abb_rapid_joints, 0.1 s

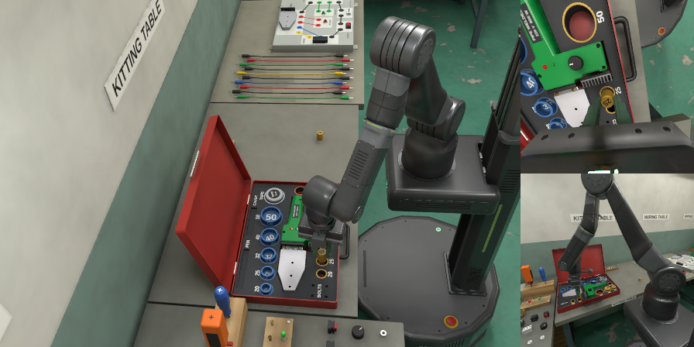R joints -57 43 99 0 38 -22, 352 336 68, 0 0 -100, -98 18 0, 24. Torso joints 435. Base. Camera 313 1118 1191, 15 -68 -72, -99 -12 -9
MoveAbsJ [-57.5,42.6,99.0,-0.1,38.2,-21.9], vmax, fine, tool0;
g_MoveTo 23.6;
Set_torso [435.2];
Set_base [0.0,0.0,0.0];

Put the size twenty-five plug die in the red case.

MoveAbsJ [-57.5,44.1,99.1,-0.1,36.6,-21.9], vmax, fine, tool0;
g_MoveTo 13.7;
Set_base [-0.1,0.1,0.0];
